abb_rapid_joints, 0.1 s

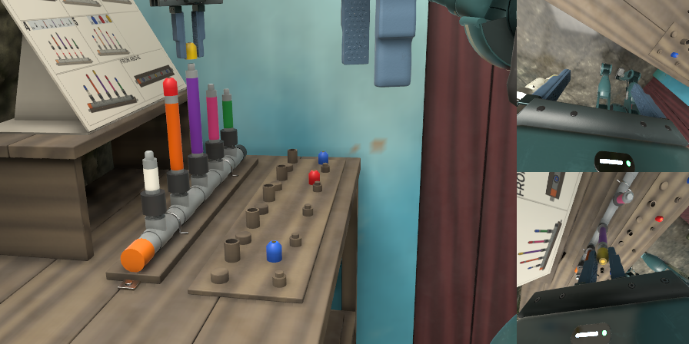R joints 114 44 -102 64 -77 102 -100, 550 -356 281, 0 0 -100, -88 -48 0, 21. L joints 128 54 -98 112 -60 102 -120, 368 224 321, 0 0 -100, 0 -100 0, 110. Torso joints 359. Base. Camera 453 629 365, -1 -96 -29, -100 2 -4
T_ROB_R: MoveAbsJ [113.9,44.5,-102.5,63.8,-76.8,101.5,-99.9], vmax, fine, tool0;
T_ROB_R: g_MoveTo 20.5;
T_ROB_L: MoveAbsJ [128.3,53.9,-98.2,112.4,-60.4,102.5,-119.8], vmax, fine, tool0;
T_ROB_L: g_MoveTo 110.0;
Set_torso [358.5];
Set_base [0.0,0.0,0.0];

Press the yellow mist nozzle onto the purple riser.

T_ROB_R: MoveAbsJ [113.8,44.6,-102.5,63.9,-76.8,101.4,-99.8], vmax, fine, tool0;
T_ROB_R: g_MoveTo 0.4;
Set_base [-0.1,-0.2,0.0];
